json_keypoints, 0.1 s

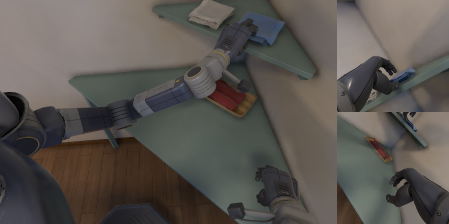R 417 -277 192, 16 7 -99, 89 42 17, 32, tips 15 23 125, 23 70 125, 6 70 125, -10 40 66, -21 39 59. L 714 -18 383, 88 3 -47, -47 -2 -88, 26, tips 15 -26 124, 24 -67 125, 6 -67 125, -10 -40 66, -22 -39 59. Base. Camera 147 -219 776, 42 42 -81, 66 -75 -5
{"right": {"points": [398.3, -285.6, 310.5, 393.9, -287.8, 187.9, 440.1, -266.2, 196.7], "thumb": [15.1, 23.5, 124.6], "index": [23.4, 69.9, 125.3], "middle": [6.1, 70.4, 125.4], "ring": [-9.7, 40.0, 65.8], "little": [-21.5, 38.8, 59.4]}, "left": {"points": [607.9, -22.1, 439.8, 702.7, -18.6, 362.6, 724.6, -17.8, 403.6], "thumb": [15.1, -25.8, 124.3], "index": [23.9, -67.3, 125.2], "middle": [6.1, -67.3, 125.2], "ring": [-9.9, -40.3, 66.1], "little": [-21.5, -39.1, 59.3]}, "base": [0.0, 0.0, 0.000]}

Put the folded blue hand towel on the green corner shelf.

{"right": {"points": [398.5, -285.6, 310.5, 394.1, -287.9, 187.8, 440.2, -266.3, 196.6], "thumb": [15.3, 23.8, 124.5], "index": [23.4, 70.0, 125.2], "middle": [6.0, 70.0, 125.5], "ring": [-9.8, 40.5, 65.1], "little": [-21.3, 38.8, 59.5]}, "left": {"points": [602.7, -21.9, 440.0, 697.3, -18.2, 362.7, 719.4, -17.5, 403.9], "thumb": [15.4, -25.2, 124.5], "index": [24.0, -67.8, 125.3], "middle": [6.0, -67.3, 125.0], "ring": [-10.0, -40.3, 66.2], "little": [-21.1, -39.2, 59.0]}}
